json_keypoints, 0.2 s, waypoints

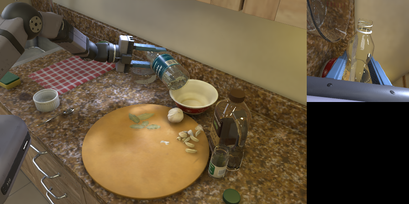R 543 502 154, 97 16 -20, 19 5 98, 53. Camera 470 -424 655, 4 79 -61, 100 -4 1
{"arm": {"points": [427.2, 482.7, 177.6, 536.1, 500.7, 118.2, 550.2, 504.1, 189.4]}}

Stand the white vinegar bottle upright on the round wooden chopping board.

{"arm": {"points": [426.6, 482.5, 177.2, 537.2, 499.1, 123.4, 548.6, 503.9, 185.2]}}
